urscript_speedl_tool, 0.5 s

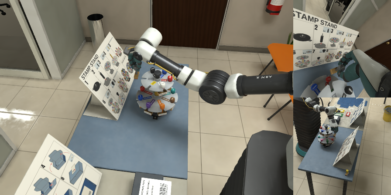R -60 646 850, 0 100 0, -56 0 83, 15, tips 15 32 124, 24 61 125, 6 62 125, -10 43 56, -22 42 51. Base. Camera 888, -1 71 71, 100 1 0

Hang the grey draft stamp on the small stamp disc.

speedl(in_tool([0.016, -0.065, 0.011, -0.01, -0.01, -0.02]), a=5)
rq_move(255)
set_thumb([0.002, 0.002, -0.002])
set_index([0.000, 0.000, 0.000])
set_middle([0.000, 0.000, 0.000])
set_ring([0.000, 0.000, 0.000])
set_little([0.000, 0.000, 0.000])
set_base([0.000, 0.000, 0.000])
